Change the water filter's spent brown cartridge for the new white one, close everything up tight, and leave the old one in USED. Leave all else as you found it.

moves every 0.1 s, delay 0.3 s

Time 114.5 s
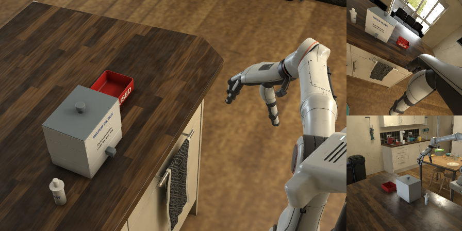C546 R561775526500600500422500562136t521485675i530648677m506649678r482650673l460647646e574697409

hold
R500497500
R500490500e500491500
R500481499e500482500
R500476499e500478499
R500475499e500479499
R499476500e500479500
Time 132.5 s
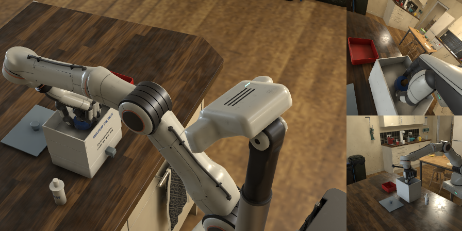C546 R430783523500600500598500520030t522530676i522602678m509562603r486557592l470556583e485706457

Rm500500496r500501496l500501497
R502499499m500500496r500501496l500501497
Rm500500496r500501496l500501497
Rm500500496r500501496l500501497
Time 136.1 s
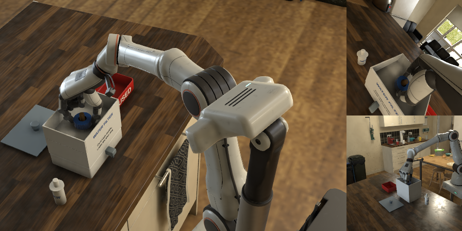C546 R430782523500600501400500497030t521532676i521601678m509564589r486561580l469560572e521686447

R500500500498454499500t501527494i503475494
R501500500498455499500t501528493i502473493
R501500499499459499500t502529493i503472493
R500500500499477498500
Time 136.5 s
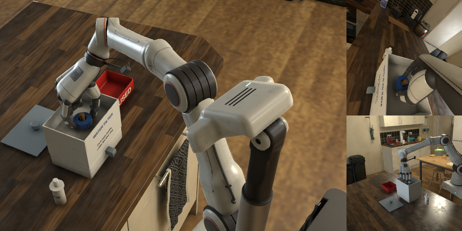C546 R430782523499600501424500435030t521532676i523601678m509564589r486561580l469560572e511695463

Rt501528493i503473493
R501500499499499499500
Rt501527493i502474493
hold
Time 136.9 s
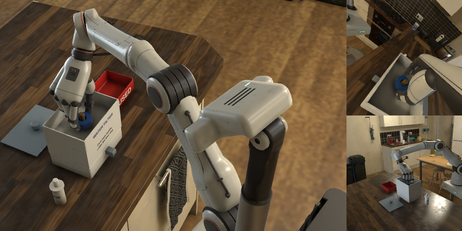C546 R430782523499600500461500408030t521532676i523602678m509564589r486561580l469560572e501706473

Rt502519496i502482496
R501500499t501505499i501495499
R502500499500502500500t500499500i500501500
R502500499500505500500t500499500i500501500
R502499499500510500500t500499500i500502500
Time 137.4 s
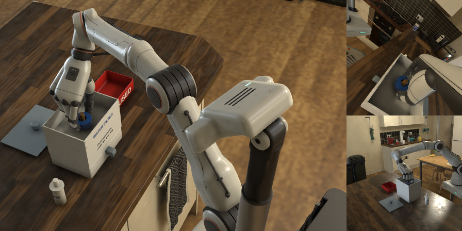C546 R430782523500600500461500408030t520532676i521602678m509564589r486561580l469560572e500707474

R502499499501525500500t501498500i500502500
R501498500501538500500t501495500i500504500m500499503r500499502l500499502
R502497500501545501500i500504500m500498509r500496505l501497504
R501498500501547501500m500497511r500497509l501497508
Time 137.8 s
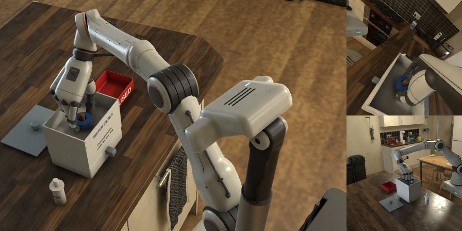C546 R430782523500600499456500410033t520530676i521604678m509564589r486561580l469560572e502705473

R501498499501546502500t501499500i500501500m500498510r500499506l501499505
R502498500502543502500i500499500m500500507r500500504l500499503
R502497500502540501500m500501505r500500503l500500502
R501497499502534501500l500500502
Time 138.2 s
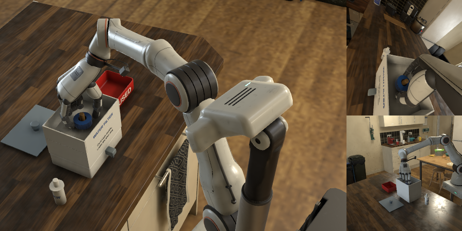C546 R430782523502600499415501448039t521525676i521608678m509562595r486558583l469557575e513693461

R501498499503528501500r500500503l501500502
R501499499502526500500r500500503l501500502
R501498499502525500500r500500503l501500502
R501498499502523500500l500500502
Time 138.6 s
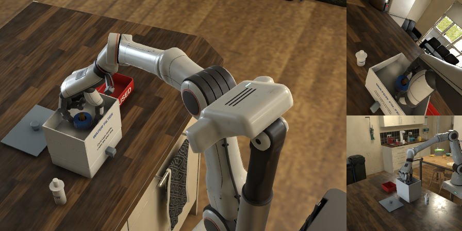C546 R430782523501600498401501513039t522525676i522608678m509562605r486558590l469556581e521685446

R500498499502521500500l500499502
R500498499501520500500
R500498499501519500500
R500498499501519500500l501500500
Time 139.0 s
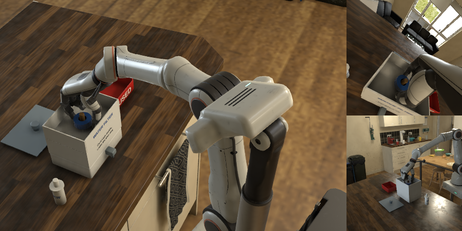C546 R431782523500600499413501549039t522525676i522608678m509562605r486558593l470556583e525683438

R500499499501519499500
R501499500501520499500
R501499500501521499500
R500499499501522499500
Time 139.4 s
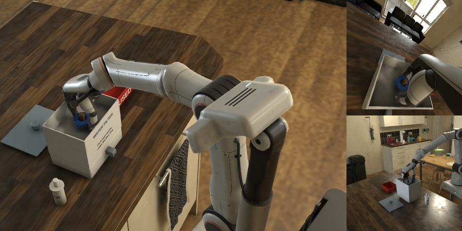C546 R430782523499600499432500573039t522525676i522608678m509562605r486558594l469555585e526682435

R500499500501522499500
R501499500501525499500
R501499500500534499500
R500499500500542499500
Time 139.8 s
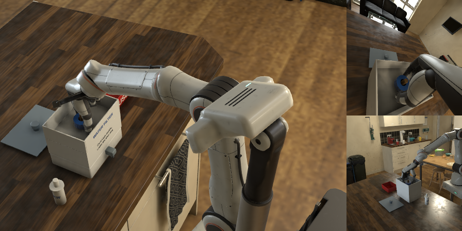C546 R430782523499600499459500591039t522525676i522608678m509562605r486558594l470555585e525683434

R500499500501546499500
R500499500501546498500
R500499500500546498500
R500500500499547498500
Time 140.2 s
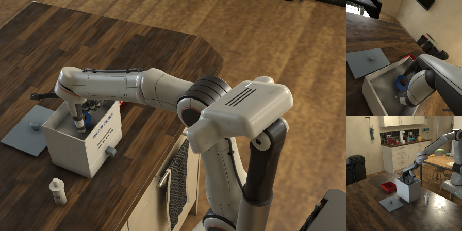C546 R431782523499600499508501600039t522525676i522608678m509562605r486558594l470555585e517685437

R500500500499547499500t500501500
R501501500500545499500t500507500i500494500m500500499r500500499l500500499
R501500500499543499500t500504500i500497500m500500501r500499500l500500501
R500501499499528499500t500505500i500496500l500500501
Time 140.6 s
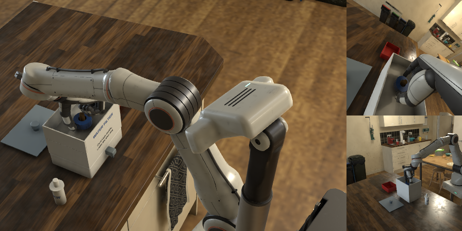C546 R430782523499600501571500571039t522525676i522608678m509562605r486558594l470555585e499693446

R501501500t500499500i500496500r500500501l500500501
R502499499499497500500t500506499i500494499m500500499r500500499l500500499
R502499500499488500500t501514498i501487498m500499495r500500496l501500496
R501499500500474500500t501521496i502482496
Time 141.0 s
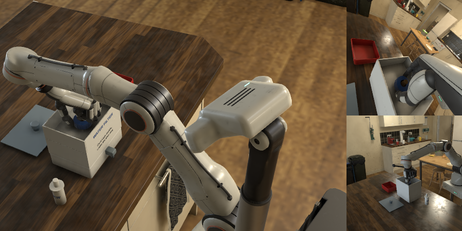C546 R430782523500600501598500521033t521529676i522604678m509562605r486557594l470555585e486705456

R501498500500461500500m500500495r500500496l501501496
R502498499500454500500t501521496i502481496m500500495r500500496l501501496
R502498499500452501500r500500496
R502498499500452501500m500500496r500501496l501501497
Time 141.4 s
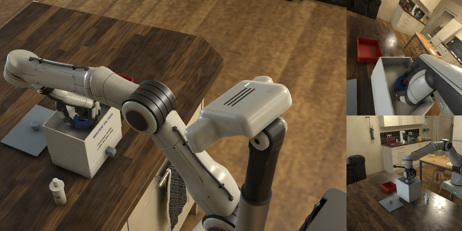C546 R430782523500600500592500539030t522530676i521601678m509561602r486557591l470555582e489701453

R502498500501453501500t500520496i503481496m500500496r500501496l500501497
R502498499501453501500
R502498499500458502500m500500496r499501496l500501497
R502499499500461502500
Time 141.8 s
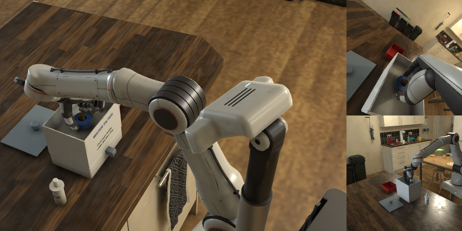C546 R430782523501600499545501590029t523531676i521601678m509561596r486557586l471557578e506689442

R502499499500467502500m500501497r499501497l500501497
R502498500500474502500
R502498500500478501500m500502498r500502499l500501498
R502499500500479501500
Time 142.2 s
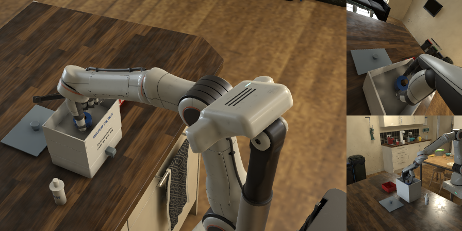C546 R430782523501600500480501598029t522531676i522602678m509561592r486558582l470558574e521683436

R502499500500480501500
R502498500499480501500t500519496r499502499
R502499500499480501500
R502499500499481501500
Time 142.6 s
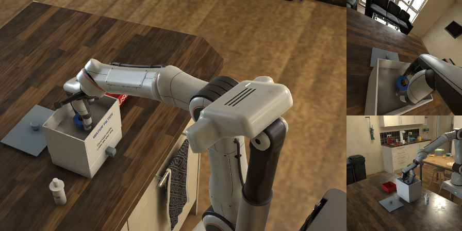C546 R430782523501600500446500584030t522532676i522602678m509563589r486559580l469559572e525683434

R502499500499481500500
R502499500499481500500
R503499500499480501500
R503499500499477501500
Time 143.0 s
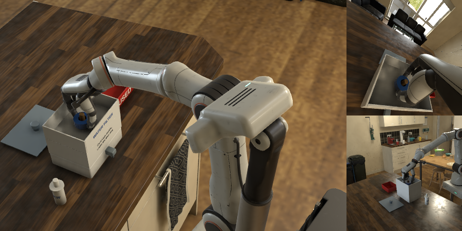C546 R430782523500600500423500564030t522532676i522602678m509564589r485561579l469559572e526683436

R502499500499475500500
R502499500499474500500
R502499500499473500500
R502499500498468500500
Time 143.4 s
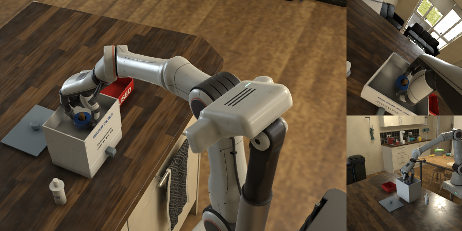C546 R430782523500600501407500537030t522532676i522603678m509564589r485561579l469559572e525683440

R502499500498461500500
R502499500498458500500
R501499500498454499500
R502499499498453499500
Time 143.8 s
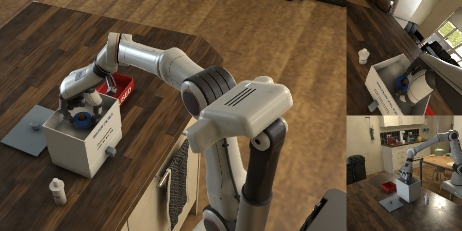C546 R430782523500600501400500494030t521532676i522603678m509564589r485561579l469559572e520687449

R502499499498454499500
R502499499499456499500
R501498499499471498500
R501499499498488498500
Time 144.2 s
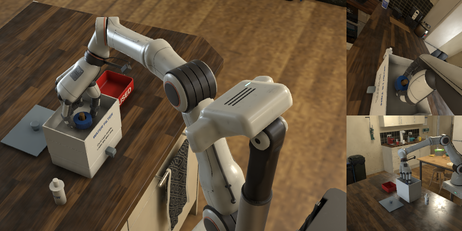C546 R430782523499600501420500440030t521532676i522603678m509564589r485561579l469559572e509696465

hold
hold
Rt502517496i502481496
R502499499500502499500t501508499i501492499
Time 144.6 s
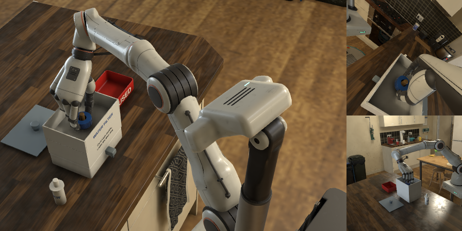C546 R430781523499600500461500408030t520532676i521602678m509564589r485561579l469559572e501706473

R502499499500504499500t501500500i500501500
R501498499500509500500t500499500
R501499499500524500500t501499500i500502500
R501499499500538500500t501498500i500502500
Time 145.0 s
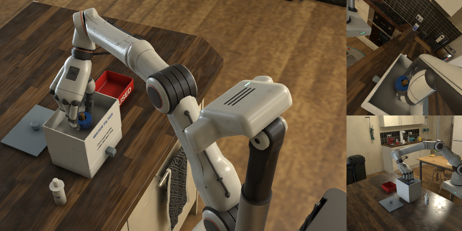C546 R430781523500600500461500408030t520532676i521602678m509564589r485561579l469559572e501706474

R502498500501545501500t501497500i500504500
R502498500502547501500
R501498499501547501500
R501498499501543502500t500498500i500499500m500499504r501499502l500499502
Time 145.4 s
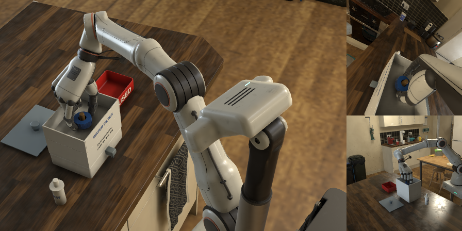C546 R430782523502600499432500426034t519529676i521605678m509564589r485561579l469559572e507700468

R501498500502541502500t501498500i500499500m500499508r501495505l500497507
R501497500502536501500m500499508r501497508l500498505
R501497499502530501500m500500509r500499505l501498508
R501498499502526501500m500500508r500500504l501499506
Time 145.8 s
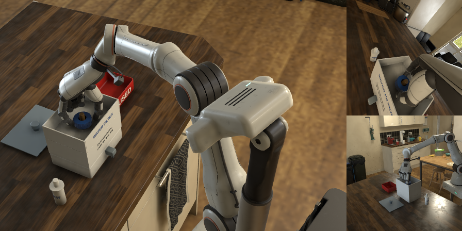C546 R430782523501600498401501485038t520527676i521608678m509563590r486561580l469559572e518688453

R501499499502525500500m500500507r499500503
R501499499502524500500
R500498499501522500500r500500503l501500502
R500498499501520500500r500500503
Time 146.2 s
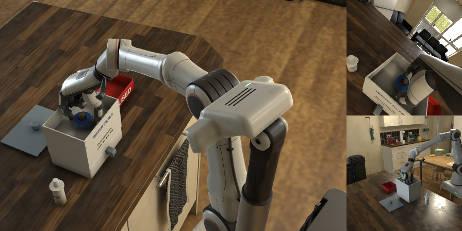C546 R430782523500600498405501532039t521525676i521608678m509562601r486558587l469556581e524684442

R501499499501520500500r500500503
R500499499501520500500r500500503
R500498499501520500500
R500499499501520499500
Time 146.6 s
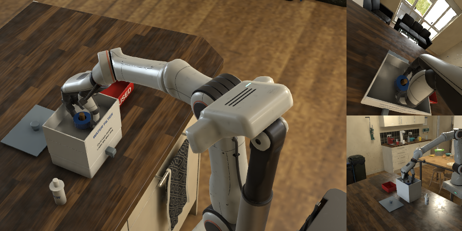C546 R430782523500600499421501562039t521525676i521608678m509562605r486557591l470556584e526683436

R501499499501521499500
R500499500500522500500
R500499500500523500500
R501500500501526499500
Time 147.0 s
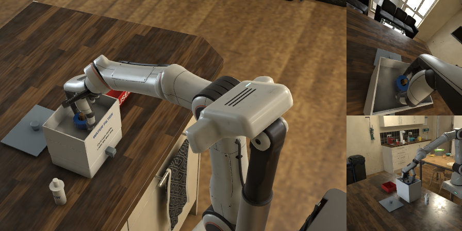C546 R430782523500600499443500582039t521525676i521608678m509562605r486557594l470556584e526682434

R501500500501534499500
R500499500500542499500
R500499500500546499500
R500500500500547498500
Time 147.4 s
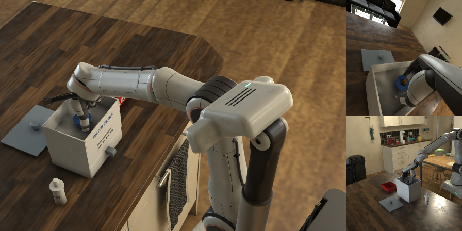C546 R431781523499600499476500597039t521525676i521608678m509562605r486557594l470556584e523683435

R500501499500546498500
R500501499500547498500
R501501499499546499500t500502500i500498500
R501501500499545499500t501508499i501493499m500500498r500500498l500500499
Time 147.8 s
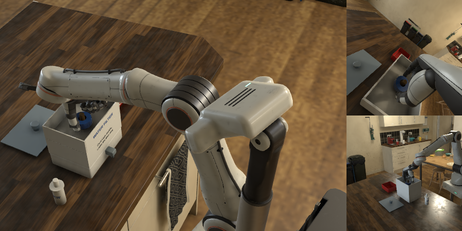C546 R430781523499600500542500591039t521525676i521608678m509562605r486557594l470556584e508688441

R501501500499541499500t500504500i500496500m499500501r499500500l500499500
R500501499499528500500t501500500i500496500
Rt501500500i500501500r500500501l500500501
R502500499499498500500t501508499i501492499m500500498r500500498l501501498
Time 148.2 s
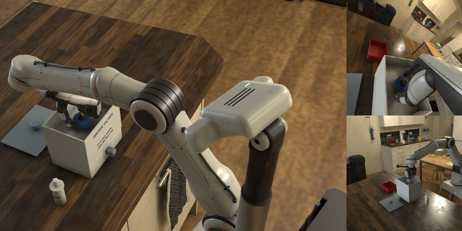C546 R430781523499600501590500544036t521527676i521605678m509562605r486557593l470556584e491699452

R501500499499490500500t501516497i501485497m500499495r500500496l501501496
R501499499499477500500t501521496i502482496r500500496
R502499500499463500500m500500495r500500496l501501496
R502499499500456500500i502482496m501500495r500500496l501501496
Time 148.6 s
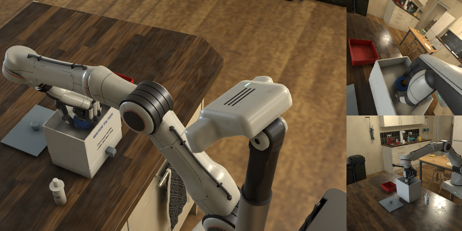C546 R430781523500600501598500522033t522528676i522603678m508562605r486557593l470555584e486705456

R502499499501453501500r500501496
R502499499500451501500m500500496r500501496l500501497
R502499499500452501500m500500496r500501496l500501497
R502499499501453501500
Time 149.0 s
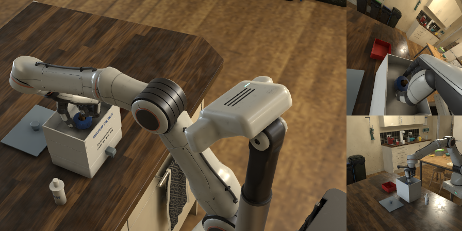C546 R430782523500600499581500558030t523530676i522601677m509561599r486557588l470557580e496695448

R502499499501456501500t499519497m500500496r500501496l500501497
R502499499500460502500
R503499499500465502500m500501497r499502498l500501498
R503499499500473502500
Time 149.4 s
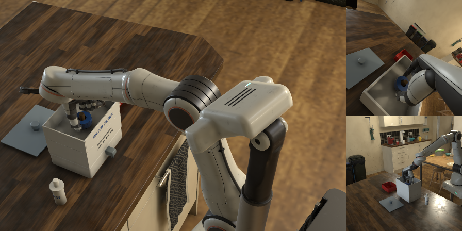C546 R430781523501600500514500599030t523530676i522601677m509561593r486558583l469558575e514686439

R502499499500477501500t499518496m500502498r499502499
R502499500500479501500
R503499500500480501500
R503499500500480501500
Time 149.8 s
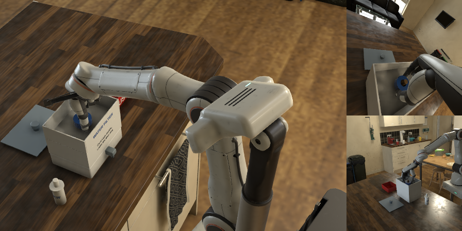C546 R430781523501600500466500594030t523531676i521602677m509562590r486559580l469559573e524683435

R503500500500480501500
R503499501499480501500
R503499501499480501500
R502500501499480500500
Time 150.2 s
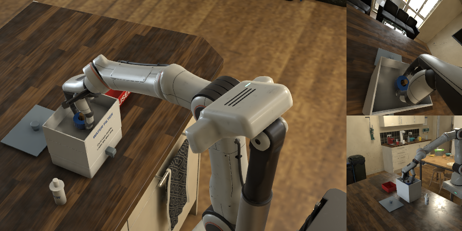C546 R430781523501600500435500576030t522532676i521603677m509564589r485560580l469559573e526682434

R502500500499480500500
R502500500499478501500t498517496i503480496r500501499
R503500501499475501500
R502499501499473500500
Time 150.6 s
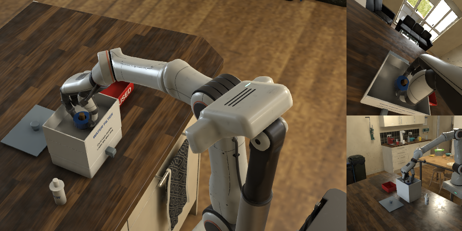C546 R430781523501600500415500553030t523532676i522603677m509564589r485560580l469559573e526683437

R502500500499472500500
R502500500499468500500
R502500500499463500500
R502500500498459500500
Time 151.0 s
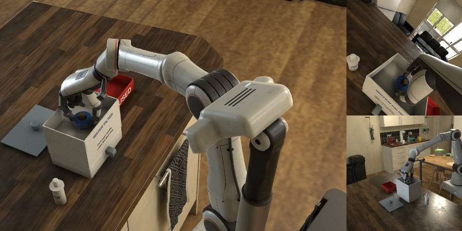C546 R430781523500600500402500519030t522532676i522603678m509564589r486561579l469559572e523685444

R502500500498455500500
R502500500499453499500
R501500500499454499500
R501500499498456498500
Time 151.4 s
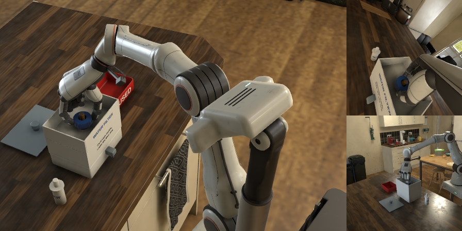C546 R430781523500600501406500465030t520532676i522603678m509564589r486561579l469559572e516690456

R501500499498468498500
Rt503518497
R501500499499497498500
hold
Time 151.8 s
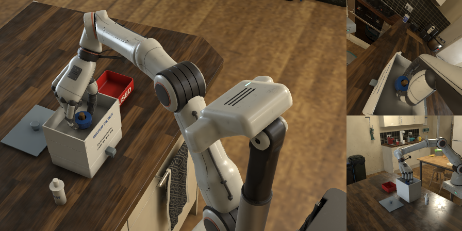C546 R430781523499600501450500413031t520531676i522602678m509564589r486561579l469559572e504703471

hold
Ri501482496
R502500499500501500500t501509499i500491499
Rt500499500i501500500
